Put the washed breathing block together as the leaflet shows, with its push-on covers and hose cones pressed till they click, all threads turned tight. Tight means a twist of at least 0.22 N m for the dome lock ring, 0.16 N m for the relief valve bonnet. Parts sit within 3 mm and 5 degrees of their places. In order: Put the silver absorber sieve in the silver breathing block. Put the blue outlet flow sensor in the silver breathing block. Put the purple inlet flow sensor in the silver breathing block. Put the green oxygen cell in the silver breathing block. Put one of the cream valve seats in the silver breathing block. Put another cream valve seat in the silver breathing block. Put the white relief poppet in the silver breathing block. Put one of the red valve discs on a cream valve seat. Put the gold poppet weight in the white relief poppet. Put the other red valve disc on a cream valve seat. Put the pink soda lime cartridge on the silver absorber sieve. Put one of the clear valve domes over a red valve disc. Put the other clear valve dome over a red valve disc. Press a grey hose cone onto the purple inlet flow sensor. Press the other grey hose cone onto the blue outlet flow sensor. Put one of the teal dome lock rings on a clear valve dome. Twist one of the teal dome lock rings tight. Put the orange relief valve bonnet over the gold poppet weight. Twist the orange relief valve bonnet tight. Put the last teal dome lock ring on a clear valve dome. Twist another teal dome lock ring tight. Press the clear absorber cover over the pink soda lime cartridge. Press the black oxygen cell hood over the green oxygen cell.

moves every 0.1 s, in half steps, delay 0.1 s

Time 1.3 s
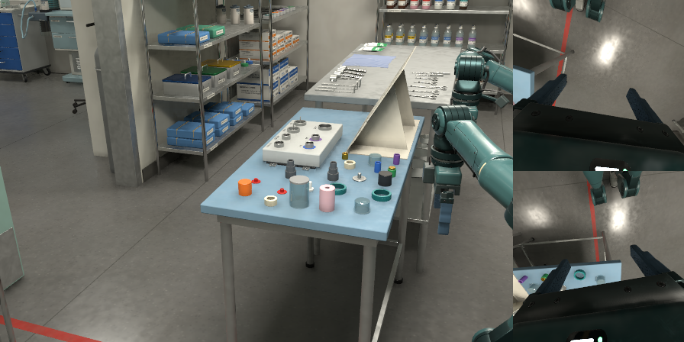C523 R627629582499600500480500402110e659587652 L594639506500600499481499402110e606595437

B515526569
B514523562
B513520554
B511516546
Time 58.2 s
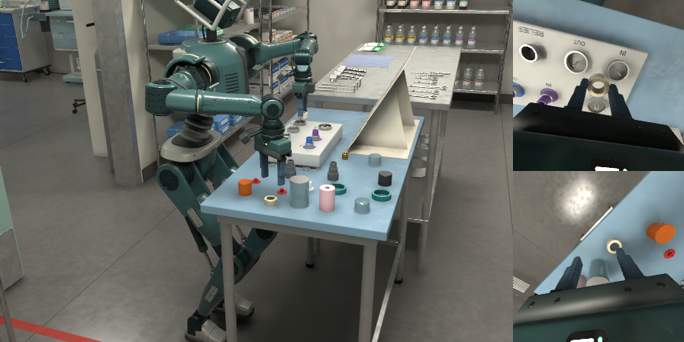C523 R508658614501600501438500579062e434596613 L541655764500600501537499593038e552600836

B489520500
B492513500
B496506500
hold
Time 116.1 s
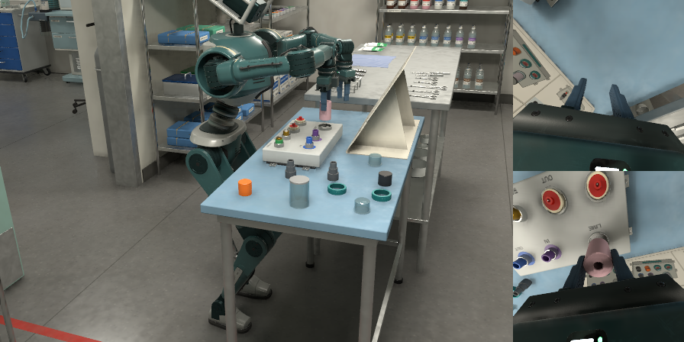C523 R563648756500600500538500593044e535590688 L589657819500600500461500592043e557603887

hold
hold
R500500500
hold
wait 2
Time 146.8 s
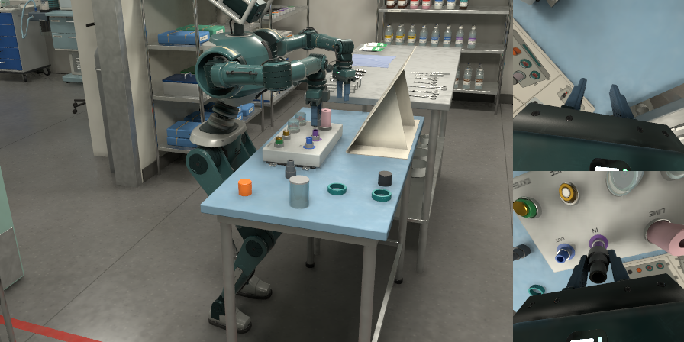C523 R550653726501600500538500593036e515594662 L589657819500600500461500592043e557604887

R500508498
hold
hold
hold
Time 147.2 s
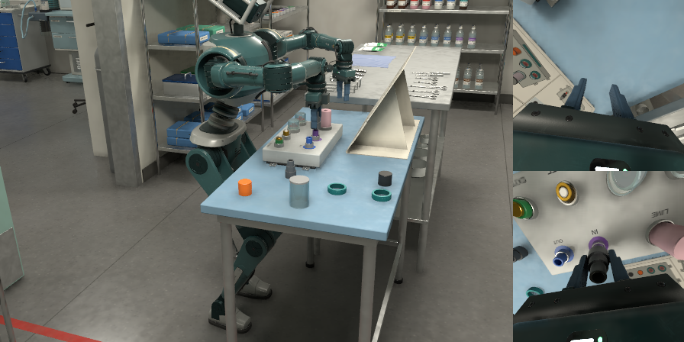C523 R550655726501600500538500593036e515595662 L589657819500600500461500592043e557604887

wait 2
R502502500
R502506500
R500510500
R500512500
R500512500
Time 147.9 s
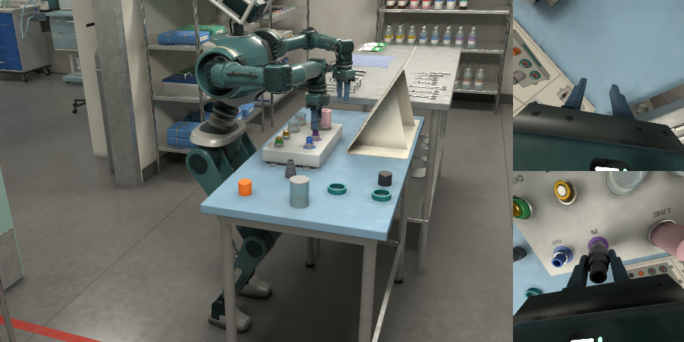C523 R551657726501600500538500593036e515596662 L589657819500600500461500592043e557604887

R500510500
R500510500
R500512500
R500512500
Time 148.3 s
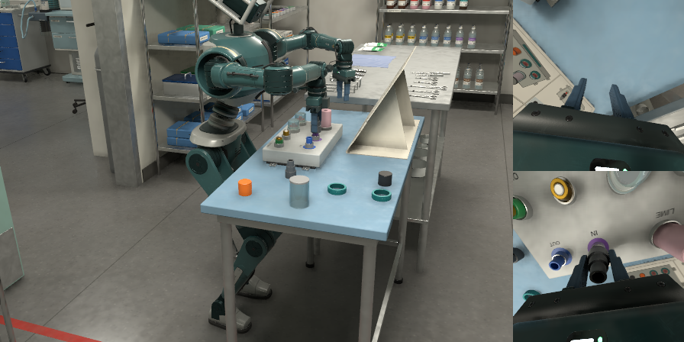C523 R551659726501600500538500593036e515597662 L589657819500600500461500592043e557604887

R500510500
R500510502
R500512502
R500512500
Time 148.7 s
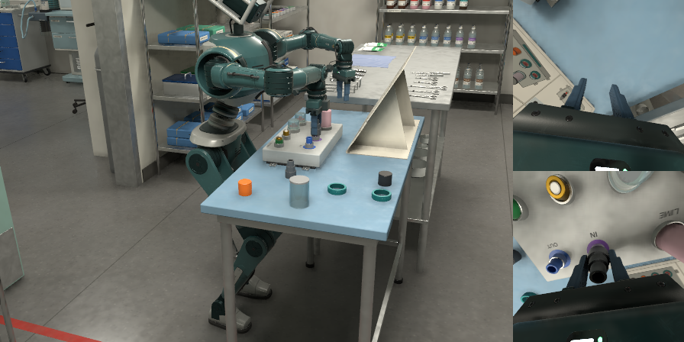C523 R551662726501600500538500593036e515598662 L589657819500600500461500592043e557604887

R500510498
R500512500
R500510500
R500510500
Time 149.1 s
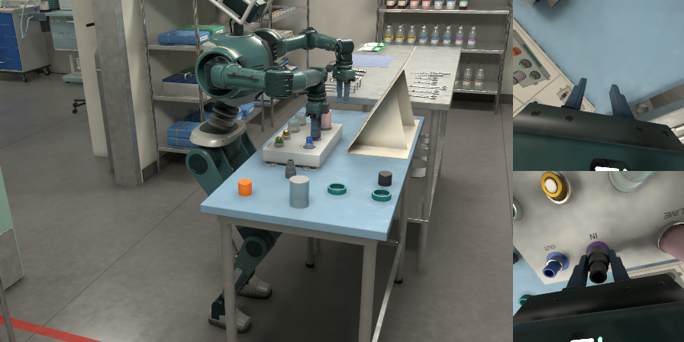C523 R551664726501600500538500593036e516600662 L589657819500600500461500592043e557604887

R500512500
hold
R500504500
R500500500
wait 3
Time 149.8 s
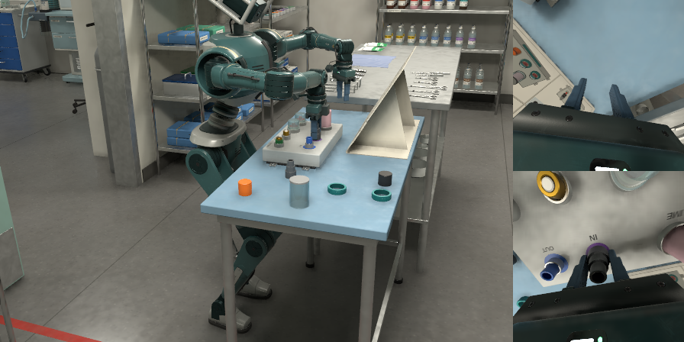C523 R551666726501600500538500593036e516601662 L589657819500600500461500592043e557604887

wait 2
R500508500
R500514500
R500520500
R500526500
R500528500
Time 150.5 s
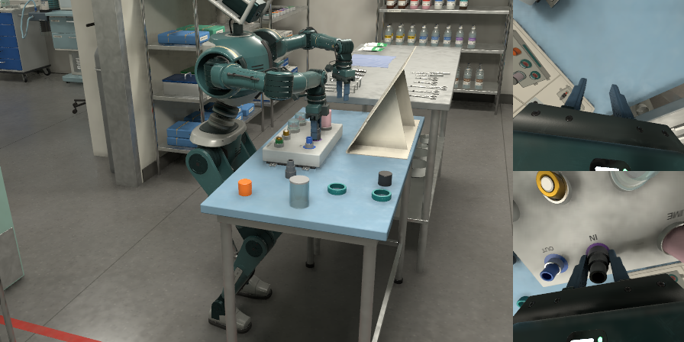C523 R551666726501600500538500593036e516601662 L588657819500600500461500592043e557604887

hold
R500520500
R500512500
R500504500
R500498500
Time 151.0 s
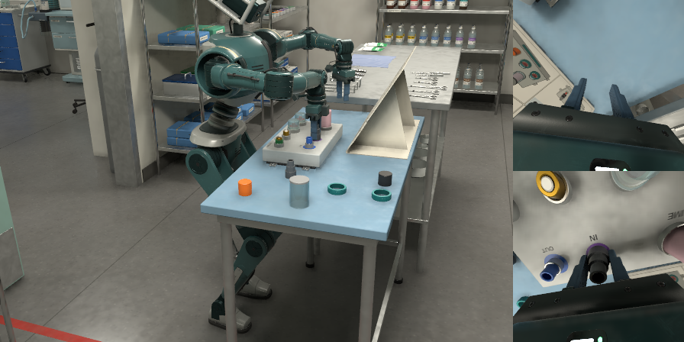C523 R551666726501600500538500593036e516601662 L589657819500600500461500592043e557604887

R500496502
hold
hold
R500500500500500500500
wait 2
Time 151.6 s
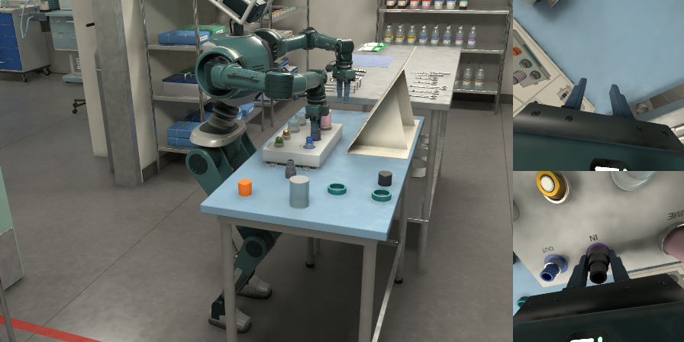C523 R551666726501600500538500593036e516601662 L589657819500600500461500592043e557604887

hold
R500500500500500500511
hold
hold
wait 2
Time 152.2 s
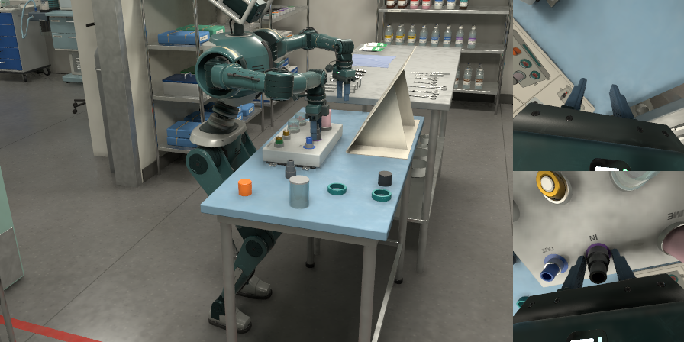C523 R551666726501600500538500593047e516601662 L589657819500600500461500592043e557604887

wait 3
R500492500
R500470500
R500446502
R504426508
R496426500502500502500
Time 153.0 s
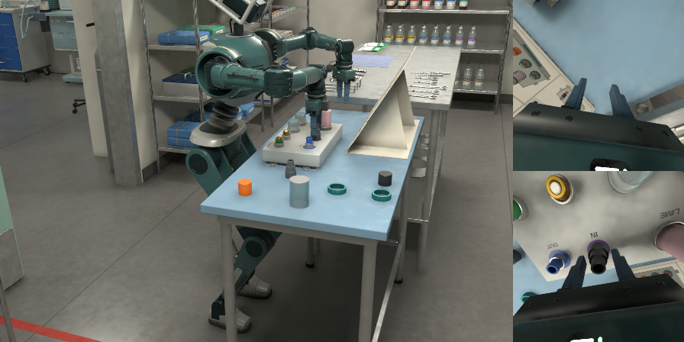C523 R551660726501600500538500593047e515598662 L589657819500600500461500592043e557604887

R478448467
R461476430500500500514
R452496408
R451510399e393514443
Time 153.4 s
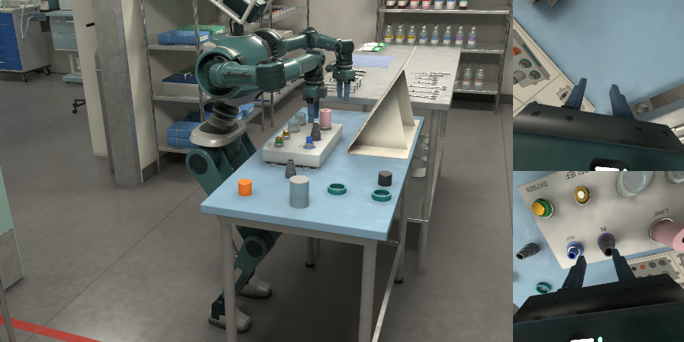C523 R546648719501600500538499593049e507593656 L589657819500600500461500592043e557604888

R453518398e384514450
R453520398
R453522398
R457524402
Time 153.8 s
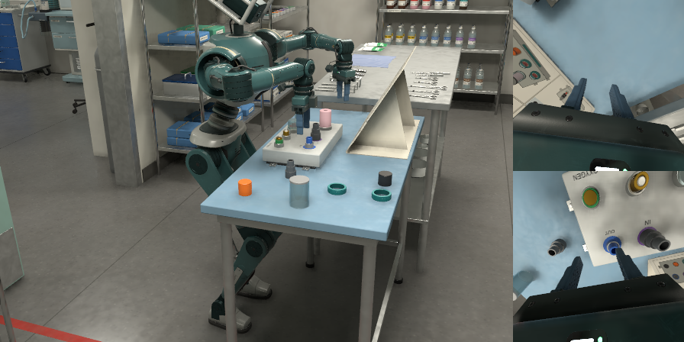C523 R535651697501600501538499593061e482597645 L589657819500600500461500592043e557604887

R460526410
R466524424
R475520443
R484518461
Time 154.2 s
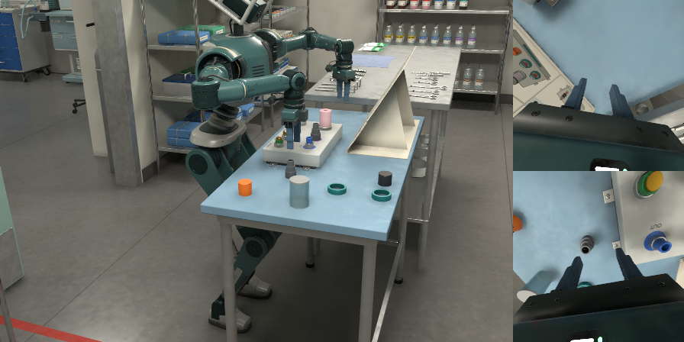C523 R526657678501600501538499593061e460602644 L589657819500600500461500592043e557604888

R493520482
R500518496
R502510502
R500504500
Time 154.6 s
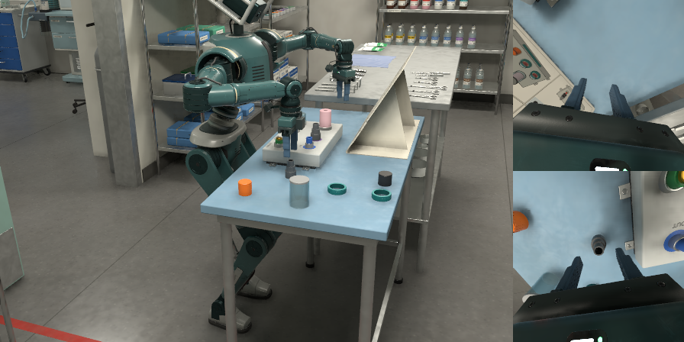C523 R524661673501600501538499593061e455603644 L589657819500600500461500592043e557604887

R500502500
hold
hold
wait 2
R500514500
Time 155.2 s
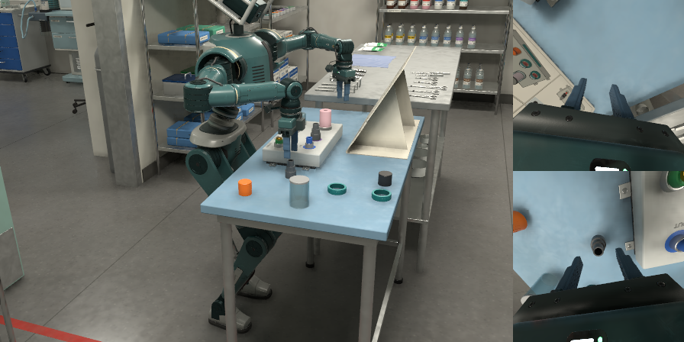C523 R524661673501600500538499593061e456603644 L589657819500600500461500592043e557604887

R502530500
R502546500
R500554500
R498554500
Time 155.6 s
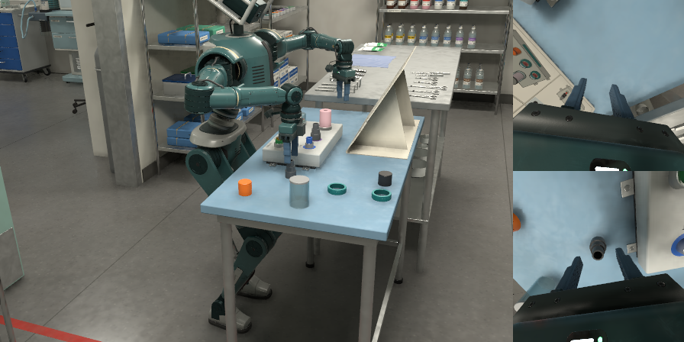C523 R524667673501600500538499593061e457605644 L589657819500600500461500592043e557604887

R498548500500500500488e508502498
R500538500
R502524500
R500514500
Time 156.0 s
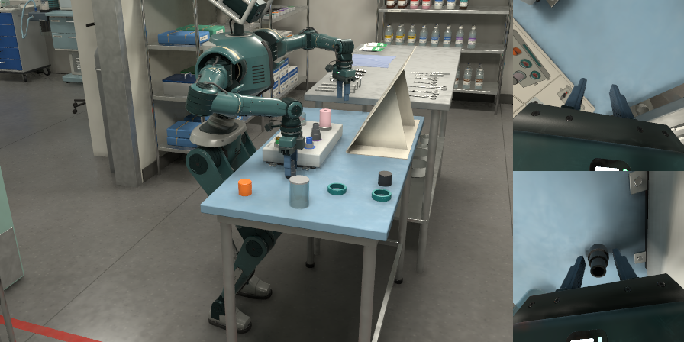C523 R524678673501600500538499593049e458606644 L589657819500600500461500592043e557604887

R500506500
hold
hold
R500500500500500500476
hold
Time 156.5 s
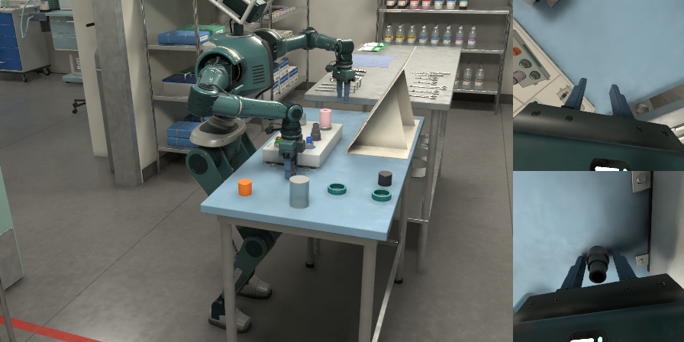C523 R524680673501600500538499593049e459606644 L589657819500600500461500592043e557604887

hold
hold
hold
hold
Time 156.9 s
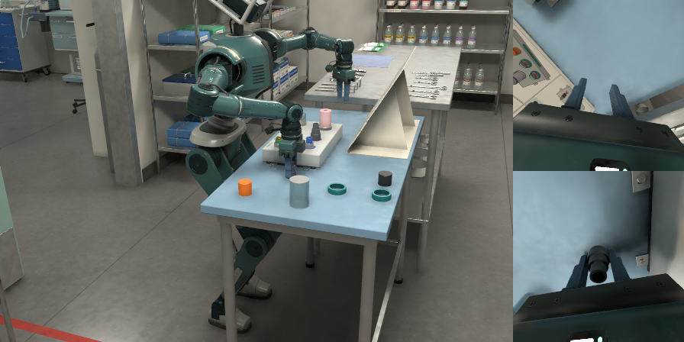C523 R524680673501600500538499593036e459606644 L589657819500600500461500592043e557604887

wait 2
R502484504
R506464510500498500500
R515448527500486500500
R524438543500474500500
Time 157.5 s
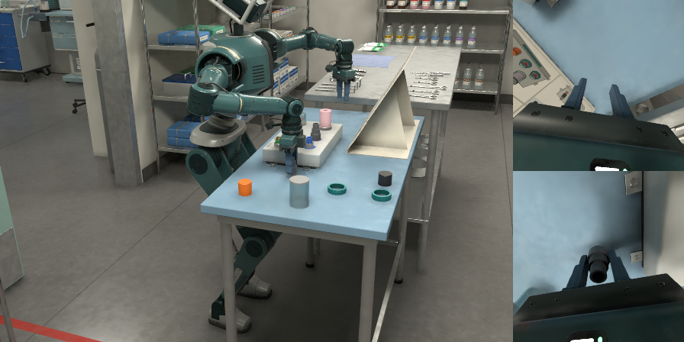C523 R525674675501600500536499593036e459606644 L589657819500600500461500592043e557604887

R531434558500470500500
R537438568500468500500
R538442574500466500500e584474508
R540448576500466500500e586470512
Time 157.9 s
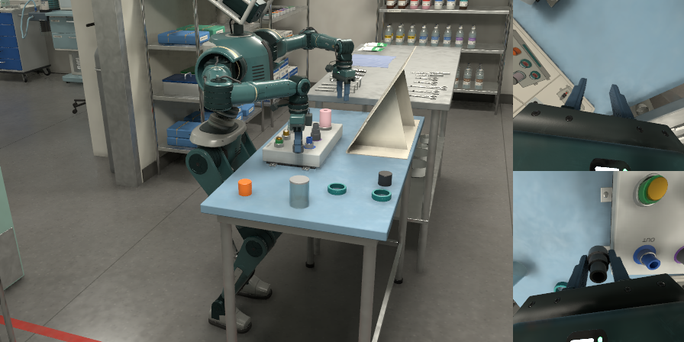C523 R532661688501600500513500599036e471603643 L589657819500600500461500592043e557604887

R538458574502468500500
R535468568502472500500
R528486551500480500500
R520500537500488500500
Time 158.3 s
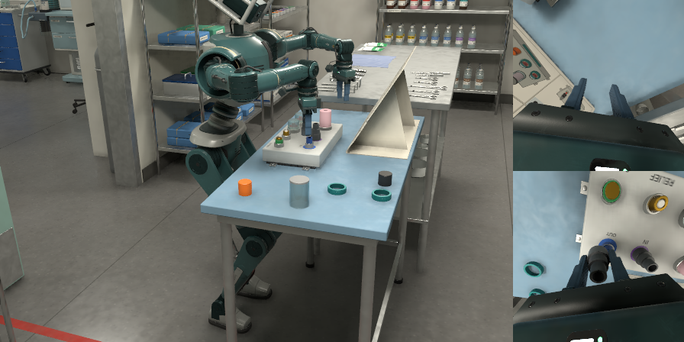C523 R541652703501600500490500600036e489597647 L589657819500600500461500592043e557604887

R511512521
R504518506
R500514500
R500508500
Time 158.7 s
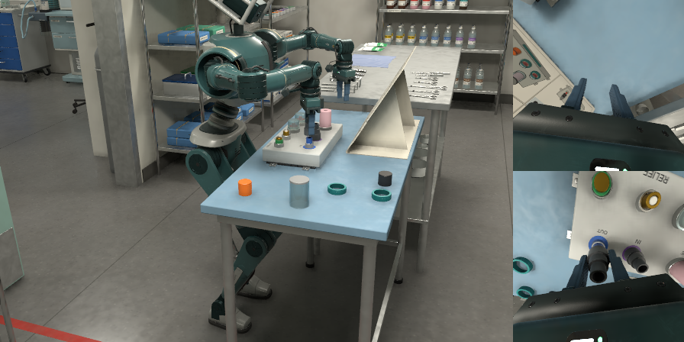C523 R543655707501600500487500599036e495598650 L589657819500600500461500592043e557604887

R500502500
R500500500500498500500
hold
hold
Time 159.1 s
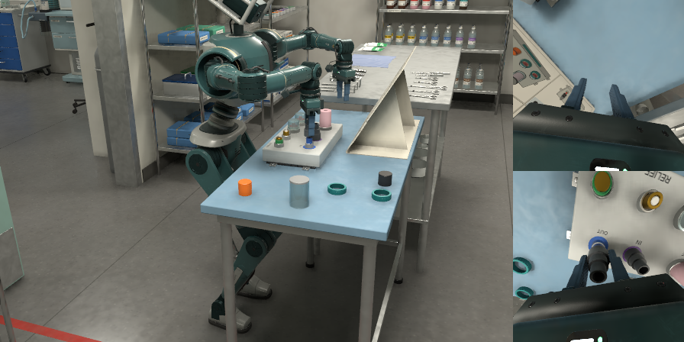C523 R543655707501600500486500599036e495598650 L589657819500600500461500592043e557604887

hold
R498502500
R498506500
R500510500
R500512500
R500512500
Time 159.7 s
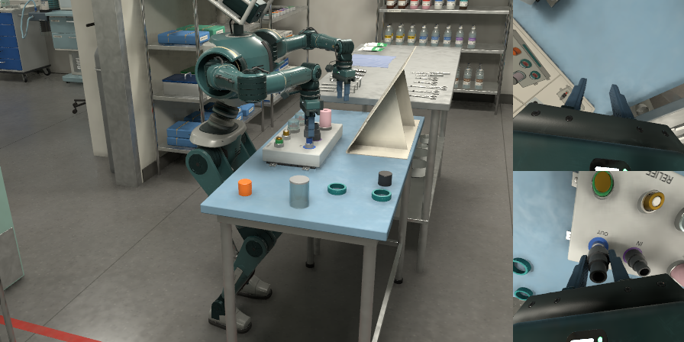C523 R542657707501600500486500599036e495599649 L589657819500600500461500592043e557604887

R500512500
R500510500
R500510500
R500510500
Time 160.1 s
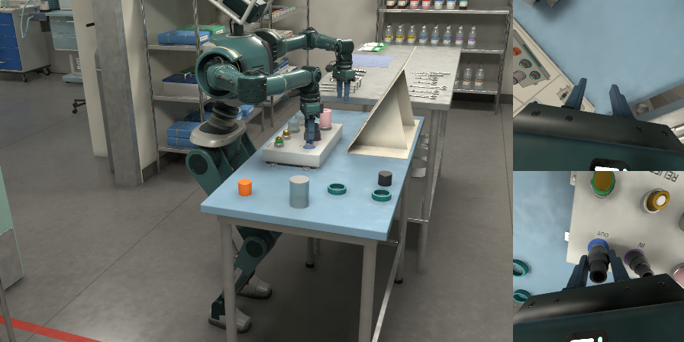C523 R543659707501600500486500599036e495600649 L589657819500600500461500592043e557604887

R500512500
R500512500
R500510500
R500510500
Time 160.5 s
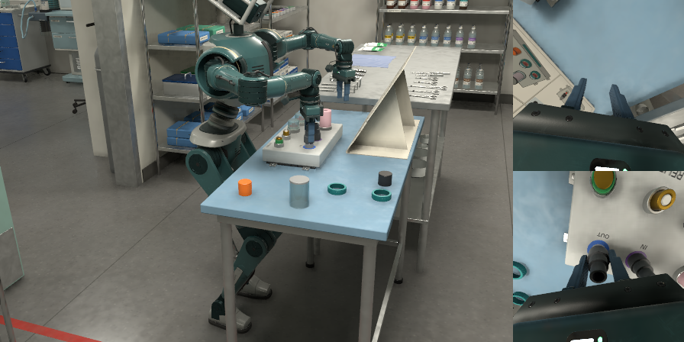C523 R543662707501600500486500599036e496601649 L589657819500600500461500592043e557604887

R500510500
R500512500
R500510500
R500510500e498498498
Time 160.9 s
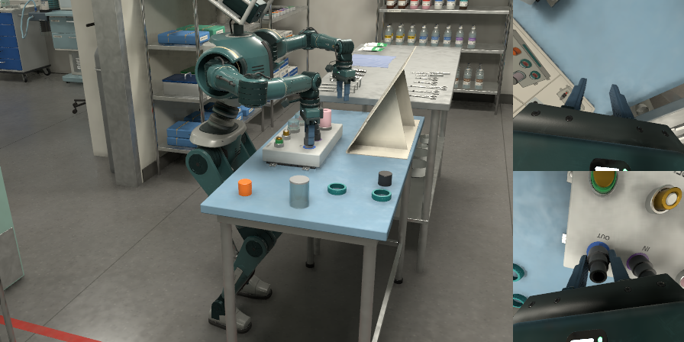C523 R543664707501600500486500599036e496602649 L589657819500600500461500592043e557604887

R500510500e502500500
R500508500
hold
R500500500 L500500500
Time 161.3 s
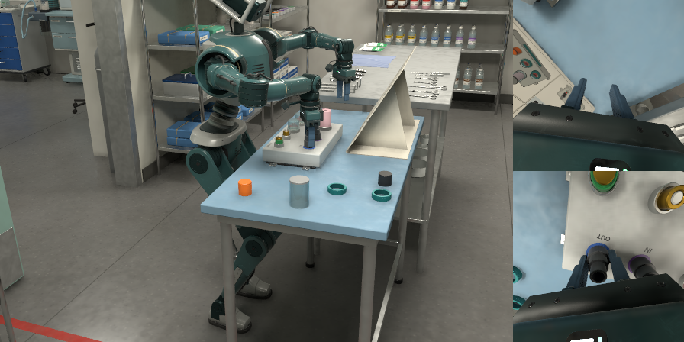C523 R543666707501600500486500599036e496602650 L589656819500600500461500592043e557603887

hold
hold
hold
hold
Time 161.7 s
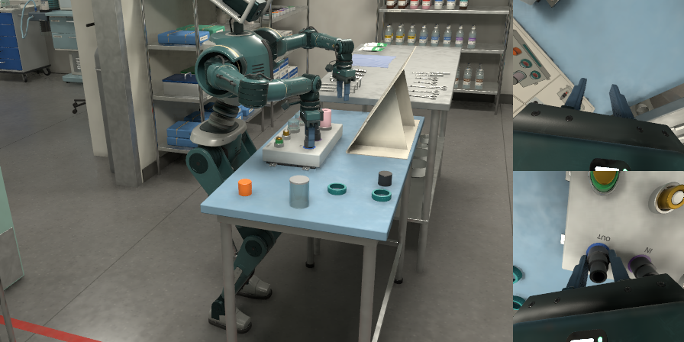C523 R543666707501600500486500599036e496603650 L589656819500600500461500592043e557603887

hold
R498502500
R498508500
R498514500
R498520500
R498526500
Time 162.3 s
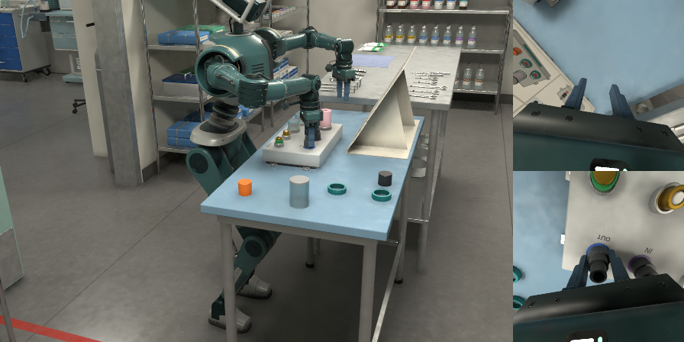C523 R543666707501600500486500599036e496603650 L589656819500600500461500592043e557603887

R498528500
hold
R498516500
R498506500
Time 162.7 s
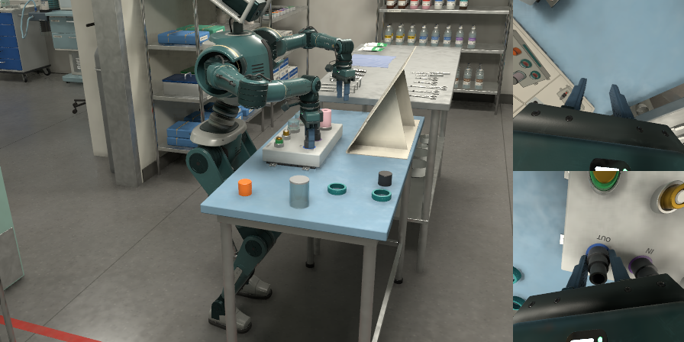C523 R543667707502600500486500599037e496603650 L589656819500600500461500592043e557603887

R498498500
R498492500
R498490500
hold
hold
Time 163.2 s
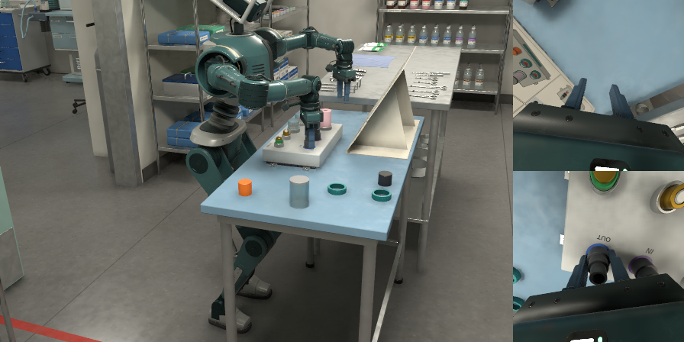C523 R543667707501600500486500599036e496603650 L589656819500600500461500592043e557603887

R498500500500500500500
hold
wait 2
R500500500
hold
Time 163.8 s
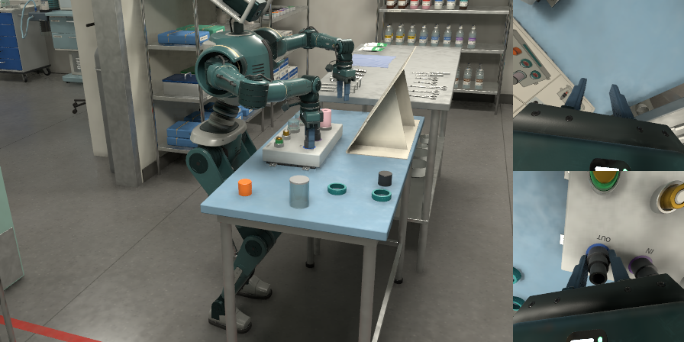C523 R543667707501600500486500599036e496603650 L589656819500600500461500592043e557603887

hold
hold
R500500500500500500511
hold
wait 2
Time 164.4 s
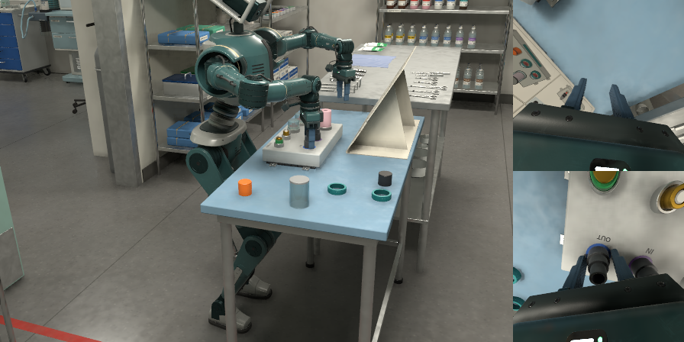C523 R543667707501600500486500599047e496603650 L589656819500600500461500592043e557603887

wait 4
R500494500
R498470500
R498444500
R500422500
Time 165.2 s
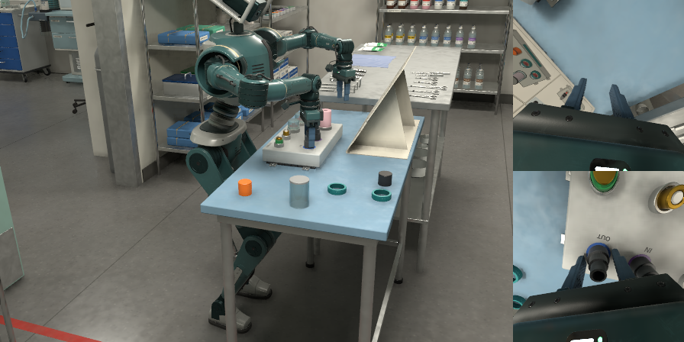C523 R543664707501600500486500599047e496602649 L589656819500600500461500592043e557603887

R504410494500504500500
R515406477500516498500
R528414455500528496535
R543442430500534494500e474478493
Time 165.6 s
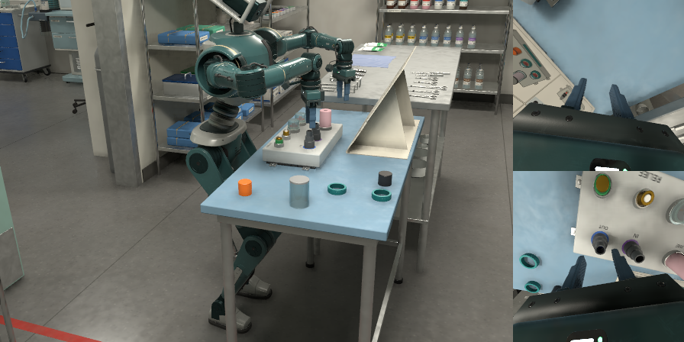C523 R544645704502600500491500600047e494595649 L589656819500600500461500592043e557603887

R556474411500534492500e476492493
R563502403498534492500e482502493
R563518403498534492500
R561528405496534492500
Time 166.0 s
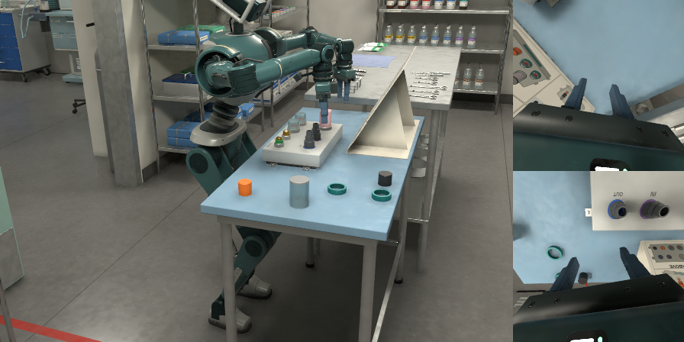C523 R555638687508600499517499599080e489592648 L589656819500600500461500592043e557603887

R559536405496534492500
R559542407496534492500
R559544407494534492500
R557548409494534492500
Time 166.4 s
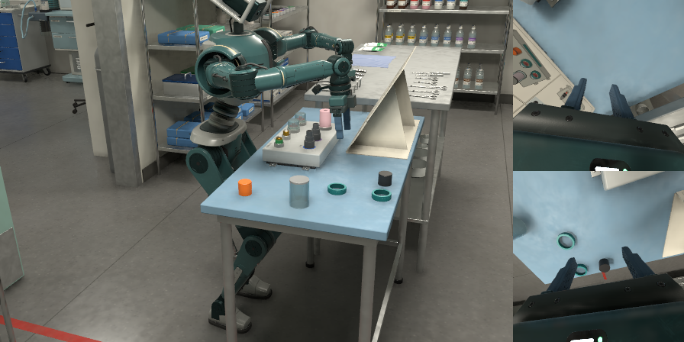C523 R568644666512599496542499591082e491596648 L589656819500600500461500592043e557603887

R556550411494534492500
R556552411492534494500
R554554413492534494500
R550552420494532494500
